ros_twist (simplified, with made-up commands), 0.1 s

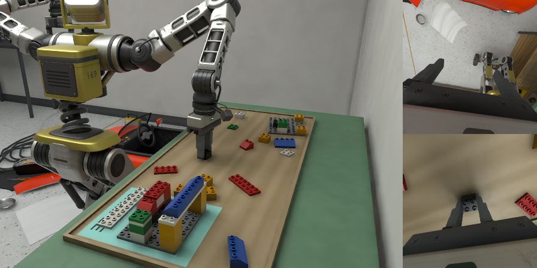R -93 -489 849, 0 0 -100, -99 17 0, 30. L 288 364 1073, 0 0 -100, 0 -100 0, 110. Base. Camera -951 -834 1272, 86 36 -37, 38 -92 0

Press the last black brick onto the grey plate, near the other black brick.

right_twist: {linear: {x: 0.000, y: 0.000, z: 0.000}, angular: {x: 0.00, y: 0.00, z: 0.00}}
right_gripper: {position: 0.020}
left_twist: {linear: {x: 0.000, y: 0.000, z: 0.000}, angular: {x: 0.00, y: 0.00, z: 0.00}}
left_gripper: {position: 0.110}
cmd_vel: {linear: {x: 0.000, y: 0.000}, angular: {z: 0.00}}
